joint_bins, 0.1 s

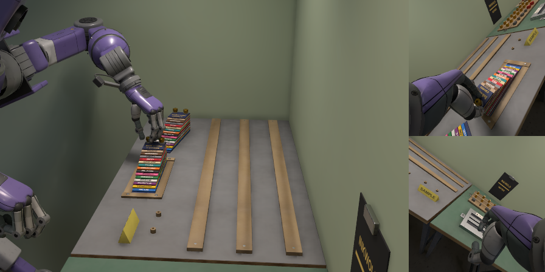R joints 132 117 -85 130 -94 68 -165, 348 -432 124, 0 0 -100, 100 0 0, 16, tips 17 25 107, 17 69 108, 6 44 74, -10 40 66. L joints 146 68 -114 135 66 -56 53, 450 166 82, 1 0 -100, -91 40 -1, 19, tips 15 -29 125, 23 -64 126, 7 -63 125, -10 -40 66. Torso joints 353. Base. Camera 706 -1086 558, -7 93 -35, 100 8 0

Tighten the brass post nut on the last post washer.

128 128 128 128 128 128 128 43 128 128 128 128 128 128 128 128 128 128 128 128 124 114 133 131 122 98 176 52 128 128 128 128 128 128 128 128 128 128 128 128 128 128 128 128
